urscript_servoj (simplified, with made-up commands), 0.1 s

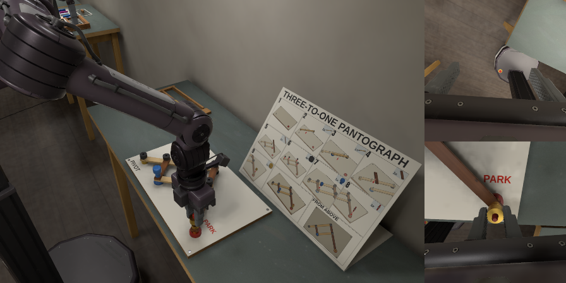R joints 79 117 -120 103 -50 -4 86, 163 -568 74, 0 0 -100, -21 -98 0, 23. L joints -30 130 35 116 -72 29 142, 429 291 355, 0 0 -100, 0 -100 0, 110. Torso joints 889. Base. Camera -227 -935 704, 63 50 -60, 61 -79 -1
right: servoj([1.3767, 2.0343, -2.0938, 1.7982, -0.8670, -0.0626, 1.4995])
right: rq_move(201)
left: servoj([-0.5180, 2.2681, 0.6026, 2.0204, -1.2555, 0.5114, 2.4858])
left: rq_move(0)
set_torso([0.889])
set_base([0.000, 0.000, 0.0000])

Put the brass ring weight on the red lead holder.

right: rq_move(157)
set_base([0.000, 0.000, -0.0002])
